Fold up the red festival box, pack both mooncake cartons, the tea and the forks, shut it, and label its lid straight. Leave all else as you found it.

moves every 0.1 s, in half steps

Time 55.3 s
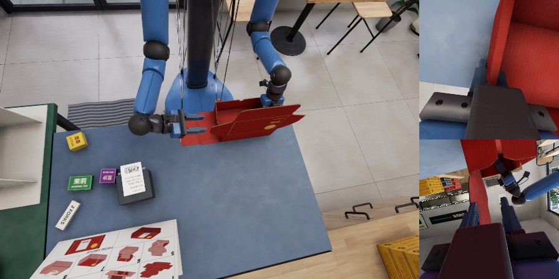C570 R517670322593530520481496598048e468656390 L594706351506593465402500481013e578667449

R513492405505500493500
R516500411503502494500
R535504431501502496500
R563504454500502498500
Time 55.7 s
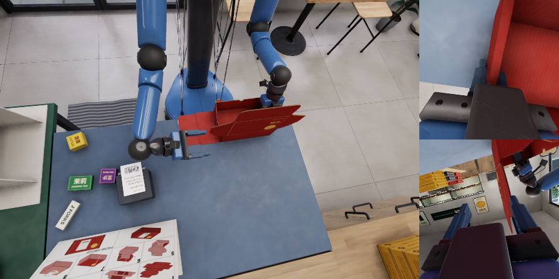C570 R522669303595524521480494598070e469641370 L594706351506594466402500481013e578667449

R562502493
R532500538
R512498569
R525496576
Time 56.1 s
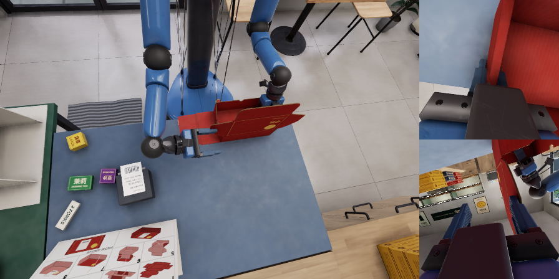C570 R530669309595525520481493598070e472647377 L594706351506594465402500482013e578667449

R548496572
R566498561
R578500540500500498480
R583502511
